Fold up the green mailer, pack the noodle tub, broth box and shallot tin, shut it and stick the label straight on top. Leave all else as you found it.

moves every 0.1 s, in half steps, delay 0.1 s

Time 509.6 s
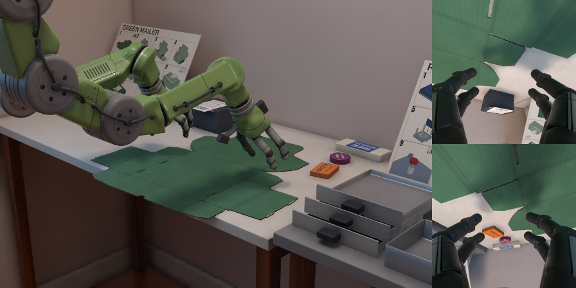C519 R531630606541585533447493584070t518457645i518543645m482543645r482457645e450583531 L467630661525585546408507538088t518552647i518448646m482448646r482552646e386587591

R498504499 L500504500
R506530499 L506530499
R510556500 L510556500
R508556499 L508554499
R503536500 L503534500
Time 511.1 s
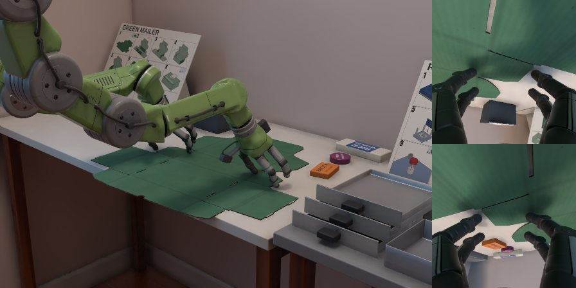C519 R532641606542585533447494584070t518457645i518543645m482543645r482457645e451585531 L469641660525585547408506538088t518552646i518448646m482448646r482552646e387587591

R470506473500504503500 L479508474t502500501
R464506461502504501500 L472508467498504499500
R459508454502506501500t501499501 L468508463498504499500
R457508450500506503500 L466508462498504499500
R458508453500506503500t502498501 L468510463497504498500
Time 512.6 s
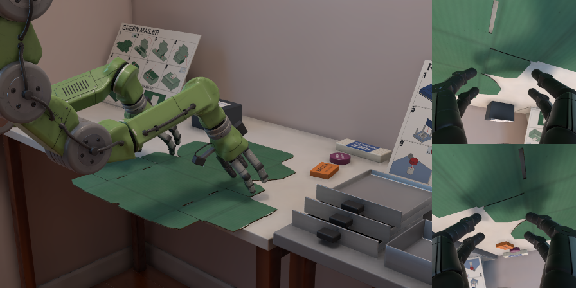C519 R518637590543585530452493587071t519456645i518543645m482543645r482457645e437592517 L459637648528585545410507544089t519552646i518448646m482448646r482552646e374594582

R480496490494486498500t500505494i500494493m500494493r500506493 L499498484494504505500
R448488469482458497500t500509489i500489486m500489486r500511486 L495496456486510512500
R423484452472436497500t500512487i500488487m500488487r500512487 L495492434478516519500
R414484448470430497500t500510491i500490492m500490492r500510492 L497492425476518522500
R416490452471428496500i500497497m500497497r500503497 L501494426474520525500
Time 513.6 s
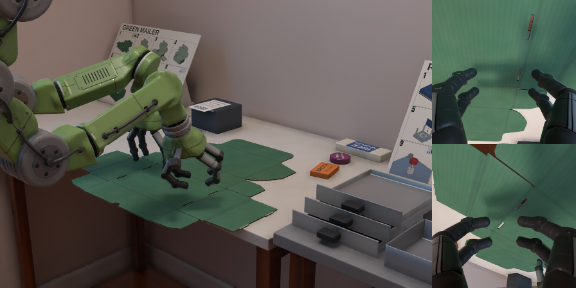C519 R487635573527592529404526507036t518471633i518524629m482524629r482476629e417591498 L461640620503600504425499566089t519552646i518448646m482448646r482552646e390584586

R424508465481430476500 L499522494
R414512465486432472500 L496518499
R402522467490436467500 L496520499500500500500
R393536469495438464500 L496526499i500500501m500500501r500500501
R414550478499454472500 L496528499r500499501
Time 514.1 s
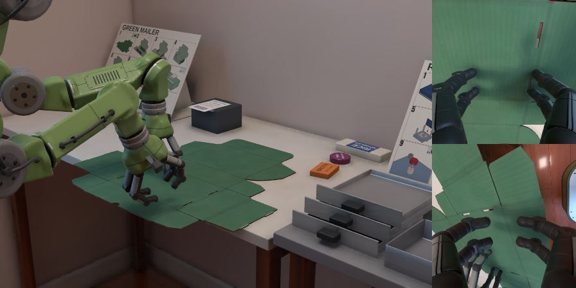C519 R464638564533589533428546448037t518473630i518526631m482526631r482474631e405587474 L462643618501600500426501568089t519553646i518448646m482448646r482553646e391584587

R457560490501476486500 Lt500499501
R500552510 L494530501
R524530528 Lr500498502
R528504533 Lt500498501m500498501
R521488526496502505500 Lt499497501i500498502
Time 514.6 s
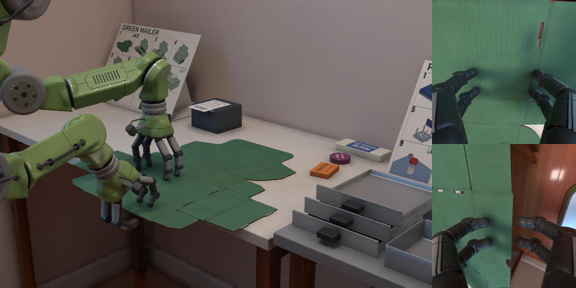C519 R459649565536585539443553437037t518473630i518526631m482526631r482474631e406589472 L462643618501600500426501568088t519553646i518449646m482449646r482553647e391584587

R514476515490502510500 Lr500498501
R512462511485500514500 Lm500497500
R514452515480500517500 Li500498501
R522446524476500522500i500498499m500498499 L494530501500500503500t499497500r500498500
R532446537475500524500 Li500497501
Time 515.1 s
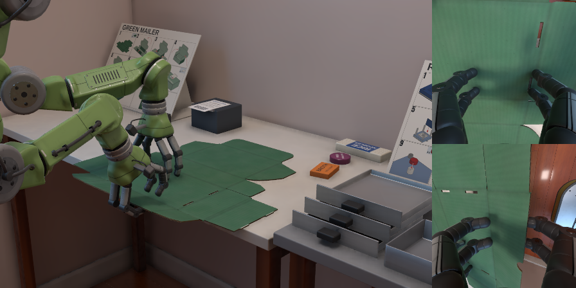C519 R461641568526592528437538432040t518473630i518529632m482529632r482474631e411590485 L462643618501600500426501567088t519553647i518449647m482447647r482552647e391584587

R543452550475500524500i500496498m500496498 L493530500m500501500
R548464559476500522500i500495498m500495498
R553482563478500519500i500494498 L494530498i500498501
R553498560486500512500m500494498
R546512552494500505500
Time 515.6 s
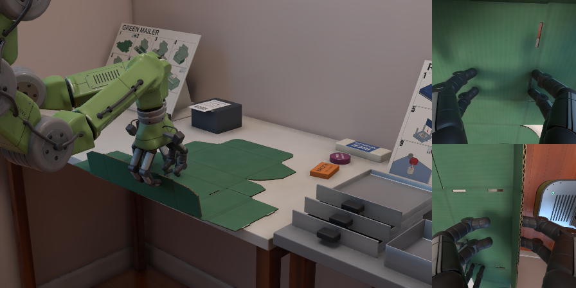C519 R472633580508599509433512427039t518473630i518528631m482528631r482474631e427585513 L462643618501600500426501567088t518552647i518448647m482447647r482552647e391584587

R534516541i500495499
R524514528i500495499m500495499 Lm500501500
R515512516
R508510509i500496499
R498498496
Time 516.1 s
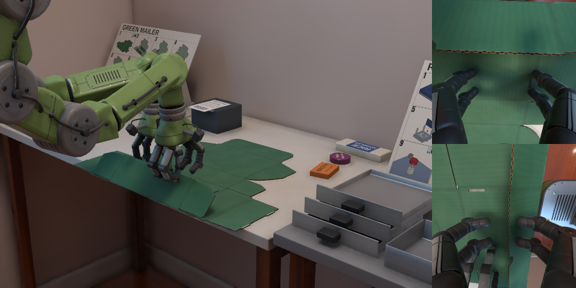C519 R478636587507600507433510427037t518473630i518526630m482525630r482474631e432585519 L462643618501600500426501567088t518552647i518448647m482447647r482552647e391584587

R484482481 Li500497501m500501500
R469474464m500498500
R458478453m500500501 Lr500499501
R458474453i500499500
R466462462m500501501
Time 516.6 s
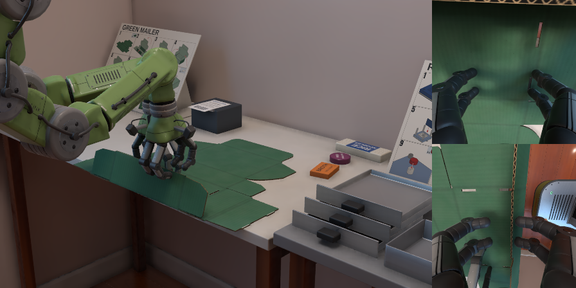C519 R471631579507599508433511427034t518473630i518524630m482524630r482474631e425585510 L462643618501600500426501567088t518552646i518448647m482448647r482552647e392584587

R506458479498516503500i500501500m500502500 Li500497500r500499500
R568468496498542506500i500502500 Lt500497501
R608482496498564509500i500503501m500502500
R617492481500574507500
R588498476501560506500
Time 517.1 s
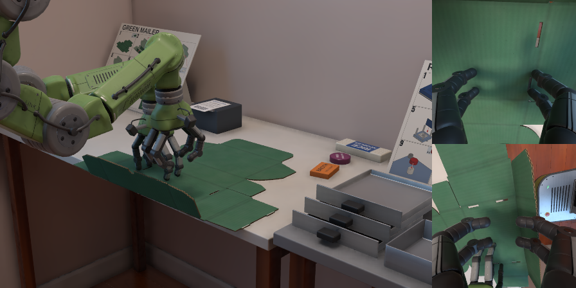C519 R483623574505600506412508452036t518473630i518525630m482526631r482474631e433581516 L462643618501600500426501567088t518552647i518448646m482448646r482552646e392584587

R544500485500530503500
hold
R500502500498502499500 Lm500499501
R499502502 Li500496501
hold
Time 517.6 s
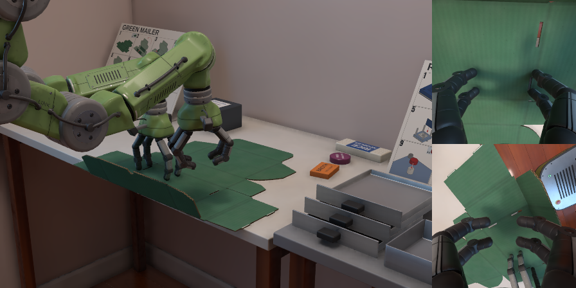C519 R492623571505600505404506472037t518473630i518526631m482526631r482474631e436581517 L462643618501600500426501567088t519552647i518448646m482448646r482552646e392584587

R521508488499516502500
R555520464496546505500
R575530444497570508500
R574538438497578508500
R557548431496576505500 Lr500500501
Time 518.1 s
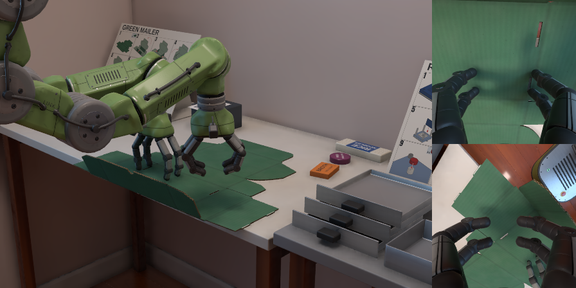C519 R503627563502600502400502508037t518473630i518526631m482526631r482474631e443582517 L462643618501600500426501567088t519552647i518448647m482448647r482552647e392584587

R540558417498574503500
R515562404499568502500 Lt500497500
R490560397498562499500 Lm500499500
R460550400498544499500
R431536408498522499500 Lt499497500r500499500
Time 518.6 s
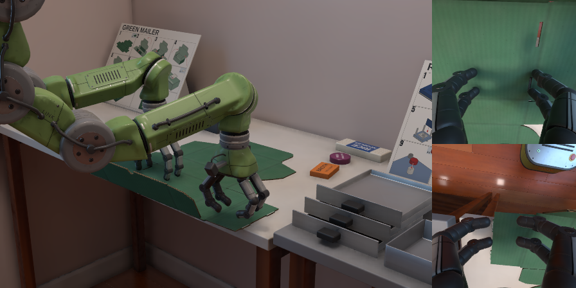C519 R508641541500600500420499561037t518473630i518526631m482526631r482474631e440589509 L462643618501600500426501567088t519552647i518448647m482448647r482552647e391584587

R423522439e410508460
R434512488e438500476
R467506528 Li500496501
R506504545 Lm500499500
R535502554
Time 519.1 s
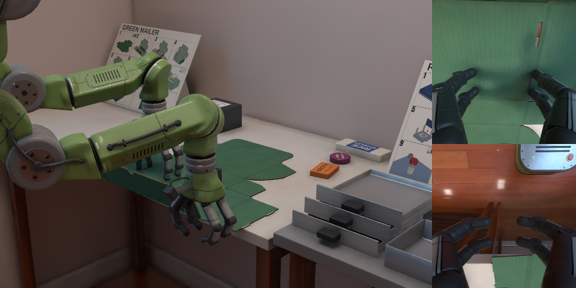C519 R493646532501600500427500568037t518473630i518526631m482526631r482474631e424592502 L462643618501600500426501567088t518552646i518448646m482448647r482551646e391583587

R542502557
R535500564 Lr500500501
R520500573
R504500581
R485498584 Lt500498501
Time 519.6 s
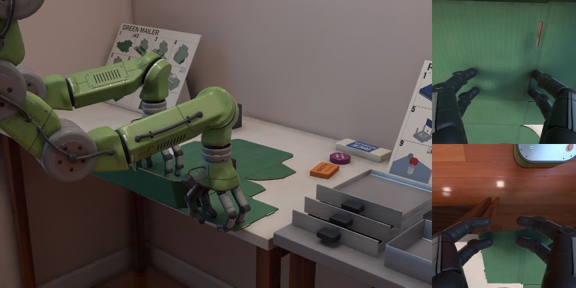C519 R501646548500600500427500568037t518473630i518526631m482526631r482474631e436591510 L462643618501600500426501567088t518552646i518448647m482448647r482552647e391583587

R470498583
R462498577
R458498569
R451496561
R447498547 Lm500501500
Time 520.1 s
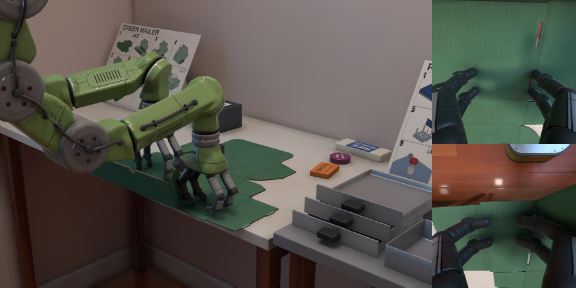C519 R493646566500600499427501568036t518473630i518526631m482526631r482474631e436590515 L462643618501600500426501568088t518552647i518448647m482448647r482552647e392583587

R448498533 Lm500501500
R454498518i500501500 Li500495500
R466498505
R478500496 Lr500499500
R488502493i500501500 Lr500500499
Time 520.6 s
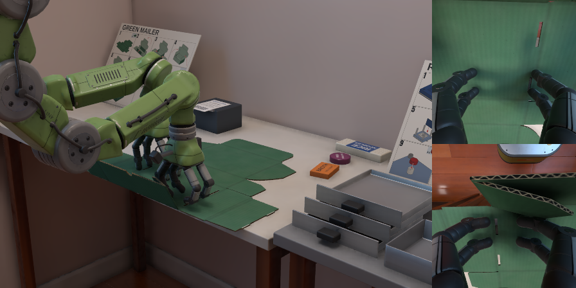C519 R480645573500600500427500568037t518473630i518526631m482526631r482474631e431591515 L462643618501600500426501568088t518552647i518448646m482448646r482552647e392583587

R494502495
Li500495501
R516500512
R542498534 Lt500499500r500500501
R567494548
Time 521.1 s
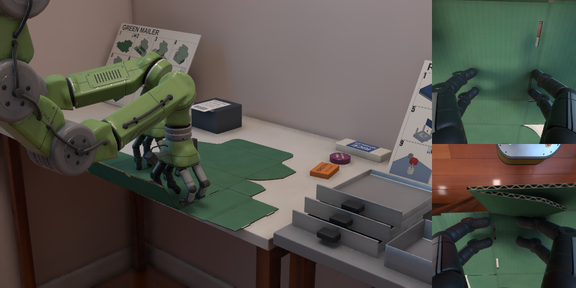C519 R481645574500600500427500568037t518473630i518527631m482526631r482474631e434591517 L462643618501600500426501568088t518552647i518448646m482447646r482552646e392583588

R582490547 Lm500501501
R588488536
R587488518
R586490509503500500500
R584494511505500504500 Lt500499501
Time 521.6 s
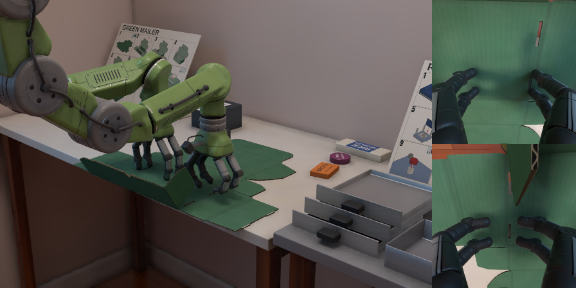C519 R500642583499600499427500568037t518473630i518527631m482526631r482474631e447585528 L462643618501600500426501568088t518552646i518448647m482448647r482552646e391583587

R584498521508500506500
R581504529511500508500
R564504525510500507500 Lm500501500
R532502514506500505500 Lr500499500
Li500494500
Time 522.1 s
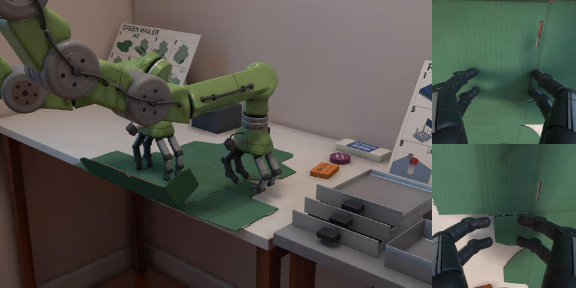C519 R521642588492600506427490568037t518473630i518527631m482526631r482474631e466573537 L462643618501600499426501568088t519552647i518449647m482448647r482553647e391583587

hold
hold
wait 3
R500502503 Li500494500
hold
hold
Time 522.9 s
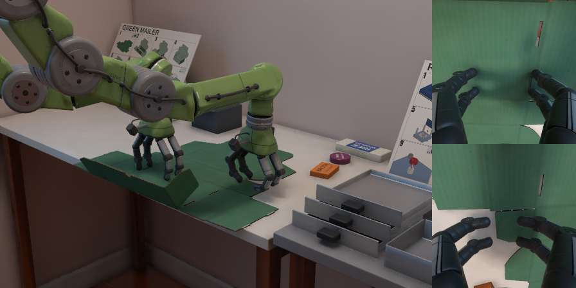C519 R521642588492599507427490568037t518473630i518527631m482526631r482474631e466573536 L462643618501600500426501568088t518552647i518448646m482448646r482552646e392583587

Lt500499500i500493500
R502502501
R500514503
R499526504 Lr500498501
R499530504 Li500493501
R499520504
R494512505
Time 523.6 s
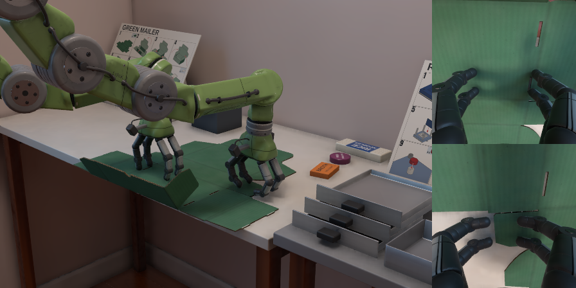C519 R521646589492599507427490568037t518473630i518527631m482526631r482474631e467573537 L462643618501600500426501568088t519552646i518448646m482448646r482552646e391583587

R491504508
R490502510
R491502508
Rt500501500
R495502506r500502500 Li500493500
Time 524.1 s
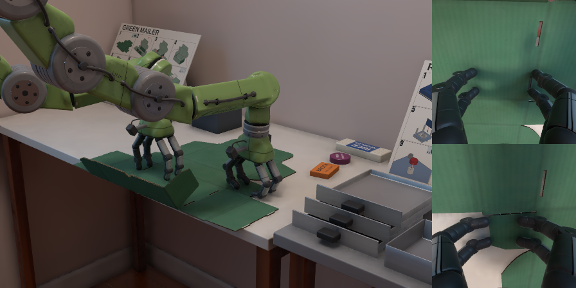C519 R520647590493600507427490568040t518471631i518527631m482526631r482471631e465574538 L462643618501600499426501568088t519552646i518448647m482448647r482552647e391583587

R496494505t500503500 Lt500499501
R495486504t500504500r500503500
R494478505t500505499r500504499
R492470507t500506499
R488462513t500506498r500505498 Li500492500
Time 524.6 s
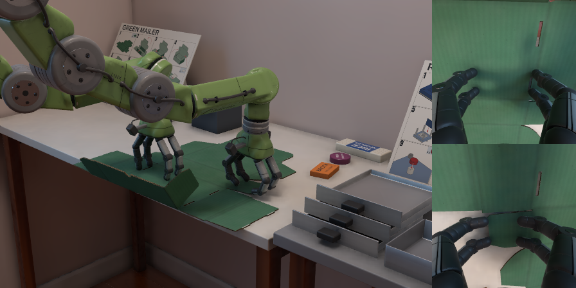C519 R519644591493600507427490567040t518471632i518527631m482526631r482471631e465573538 L462643618501600500426501568088t519552647i518449647m482448647r482553647e392583587

R481458518t500507498
R472456527
R463460532r500504499
R454468541t500506498 Lr500497500
R450480547t500505499r500502500 Li500491500
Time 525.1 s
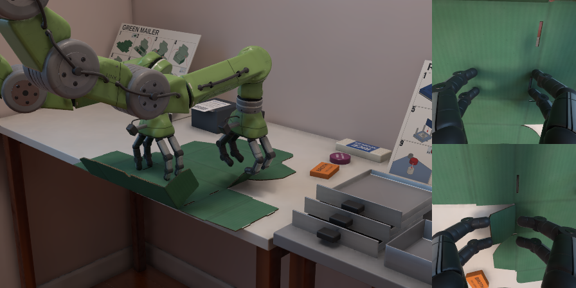C519 R515633595493600507427490568037t518474630i518527631m482526631r482475630e462572539 L462643618501600500426501568088t519552647i518449647m482448647r482553647e392583587

R447496547
R447508547t500501501r500498502
R451524545t500499502r500497503
R455536539t500497502r500496503
R464548531t500496503r500495504
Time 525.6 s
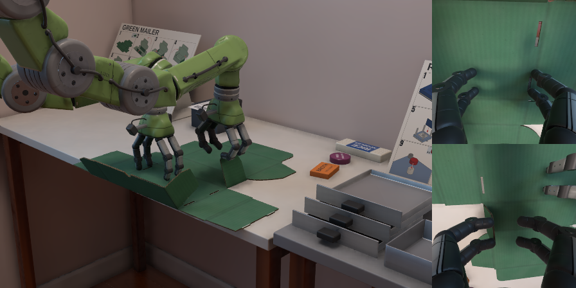C519 R502631607493600507427490567032t518479629i518527631m482526631r482478628e457572544 L462643618501600500426501568088t519551647i518447647m482447646r482551647e392583587

R474550525t500496502r500497501 Lt500501500m500502501
R484548518t500497501
R490542510r500499499
R495526506t500499499 Li500493500
R499510502 Lm500503500
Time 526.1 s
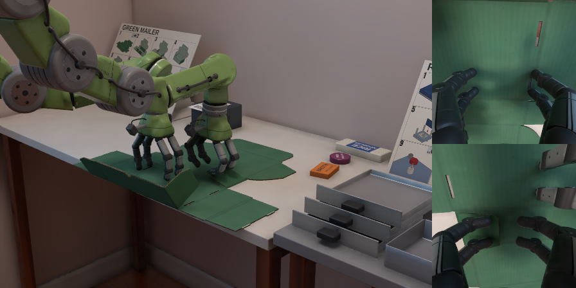C519 R495643613492600506427490568037t518474631i518527631m482526631r482474631e454574547 L462643618501600500426501568088t519551646i518448647m482447647r482552646e391583587

R505484496 Lt499501500
R510462490
R516452485
R522452481 Lr500498501
R527458478
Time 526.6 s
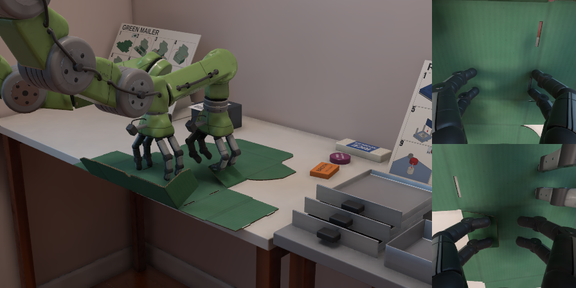C519 R497636610493599507427490568038t518473630i518527631m482526631r482473630e455574545 L462643618501600499426501568088t518552646i518448646m482448646r482552646e392583587

R529462474498500499500
R520460477490500493500 Lt500501501
R503454482485500486500t500498500i500503500m500503500r500497500 Lm500502501
R475468496488500489500t500493503i500508504m500509504r500492504 Lm500502501
R452490504t500490508i500513511m500514511r500487511
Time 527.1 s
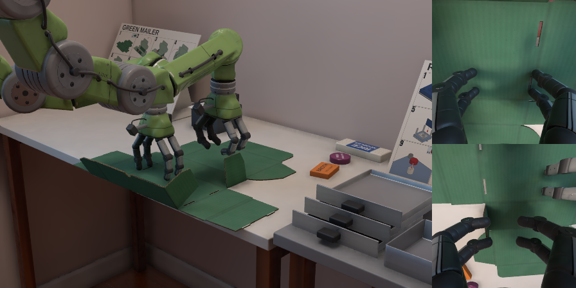C519 R502626605498600503427497568038t518473630i518527631m482527631r482473630e455572544 L462643618501600500426501568088t518552647i518448646m482448646r482552647e392583587

R442500504t500485515i500516515m500516515r500484515
R441504498t500481512i500518511m500517511r500482511
R447508490m500512506r500488506
R452516481t500492502
R459526474
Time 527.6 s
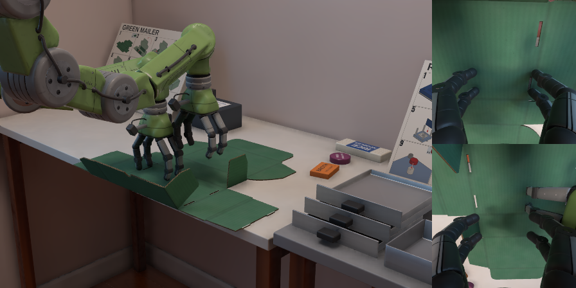C519 R488625604500600501427500568083t518450646i518550646m482550646r482450646e446576541 L462643618501600500426501568088t518552647i518448647m482448647r482552647e392583587

R464538471 L488526499t500498500i500499500m500504500r500499500
R466552472i500503500m500501500 L470504510t500492500i500508500m500509500r500501500
R464570468 L445480523t500489495i500512497m500511496
R470572470i500506501m500504500 L423474542m500512495
R484556481497494498500i500506500m500504499 L408478546t500494494i500510490m500510488
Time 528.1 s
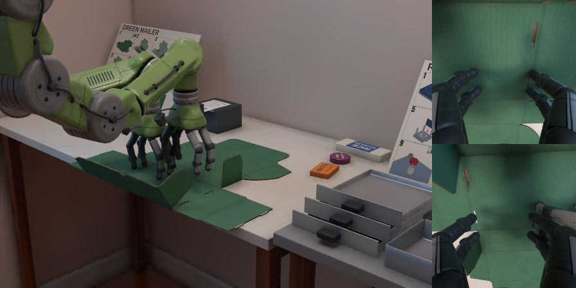C519 R480636597499600501428499569087t518448646i518551647m482551647r482448647e439586531 L455641621501600501428501569070t518542644i518456645m482458645r482552647e383586587

R493542490i500501500m500501500 L392494544t500494492i500512486m500511487
R496528495i500499500 L392498541t500489489i500511488m500510490
R498520499 L392502537i500509494m500503495
R501518498 L392504531t500494495i500502498m500502498
R500520497i500499500m500499500 L390510523i500503500m500503500
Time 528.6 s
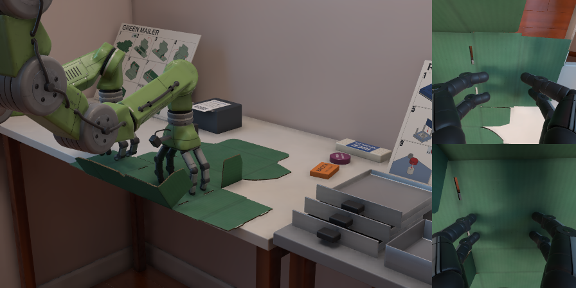C519 R479643596500600500426500568089t518448646i518553647m482553647r482448647e438587530 L430640631501600500427501568043t518530632i518471631m482471631r482552647e370590585

R500524497 L391516508t500498500m500503500
Ri500498500 L398518483t500498503i500508497m500507497r500489500
Rr500502501 L405520456t500493503i500520491m500519491r500466496
L419520434t500506502i500499500m500499500r500497500
Ri500499501r500503501 L435518423t500504498m500495503r500502498
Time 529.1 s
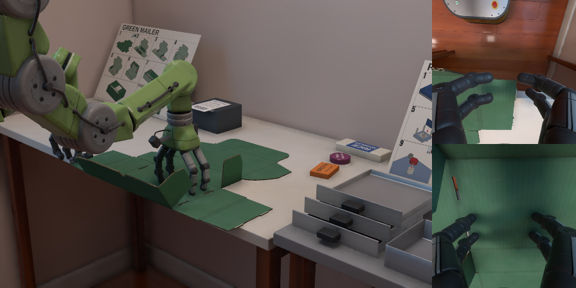C519 R479643596500600501426500568089t518447646i518552646m482552646r482446646e438588530 L403643630501600500426501568030t518526633i518480628m482479628r482541647e352593573

Rt500501500 L463512447t500502497r500505491
Lt500499498r500492484
Rr500504501 Lr500490486
Lt500497500i500501500m500500499r500492495
Rr500504502 Lt500490497i500512495m500512495r500490503
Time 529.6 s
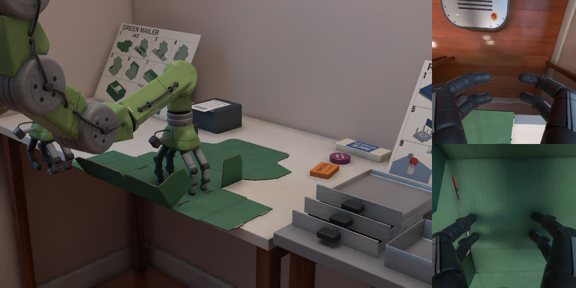C519 R479643596500600501426500568089t518448646i518553646m482552646r482447646e438588530 L394646619500600500426500568039t518528631i518474630m482474631r482531632e343594563

Ri500498502 Lt500499500i500499500m500499500r500496499
Rt500501501 Li500497501m500497501
Rr500505502 L503502502
R502524497t500499500
hold
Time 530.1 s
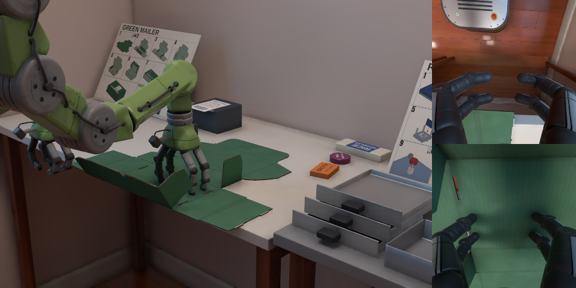C519 R479643596500600501426500568088t518449647i518553647m482552647r482447647e438587531 L394646619500600500426500568036t518527631i518474630m482474630r482526631e343594563

hold
Ri500497501r500505501 L504502491500502500500
L509504484
Rr500506501 L528504506
L549504535
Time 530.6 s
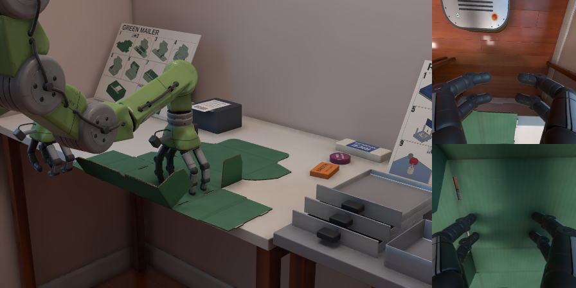C519 R479643596500600501426500568089t518447647i518553646m482552647r482447647e438587531 L396646618500600500427500568037t518527631i518474631m482474630r482526630e343594564

L560502550
L561500551
L570500540
Ri500496501 L579500525500500500500
Rr500507501 L584500501
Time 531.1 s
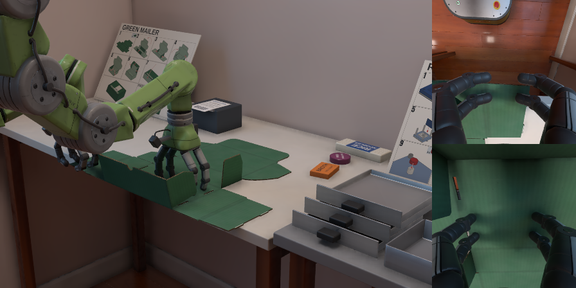C519 R479643596500600501426500568089t518447647i518553646m482552647r482447646e438587531 L413646629500600500427500568037t518527631i518474631m482474630r482526630e358594577

L588498483
L582498471
Rr500507502 L575496467
L568496459
Rr500508502 L562496454
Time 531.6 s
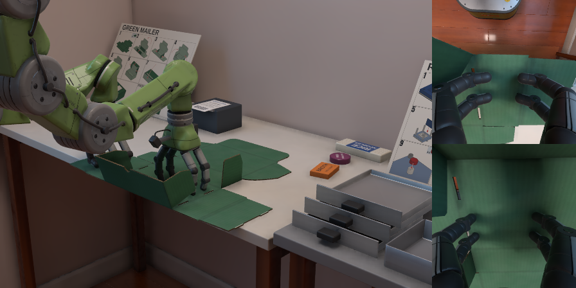C519 R479643596500600501426500568089t518447647i518553646m482552647r482447646e438587531 L433645621500600500427500568037t518527631i518474631m482474630r482526630e369592581

L546498452
Ri500495502 L531498453i500499500
L514498461
L502500471
L496502482i500499500
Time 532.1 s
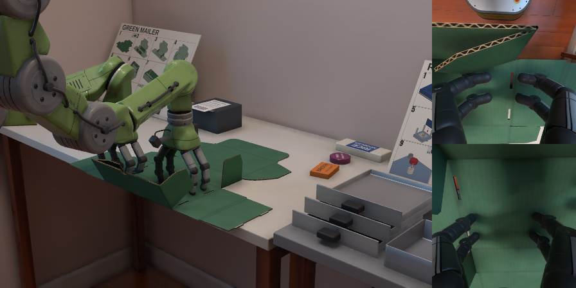C519 R479643596500600501426500568090t518447647i518553647m482552647r482447647e438587531 L440644610500600500427500568037t518527631i518474631m482474630r482526630e371592578

Rr500508501 L494502491
Ri500494501 L497502498
L504502505
L522500531
L538498559
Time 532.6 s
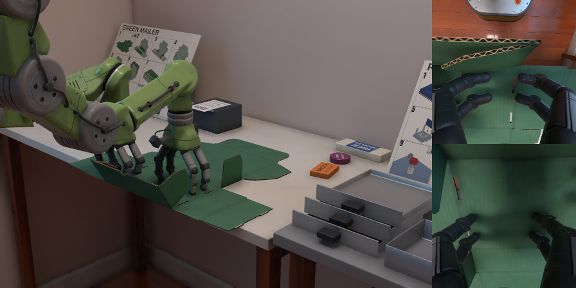C519 R479643596500600501426500568090t518447647i518553647m482552647r482447646e438587531 L440644611500600500427500568038t518527631i518473631m482474630r482526630e372592579

L544492581
Ri500493501 L537488590
Rr500509502 L520486590
L505490586
L503492585500500497500
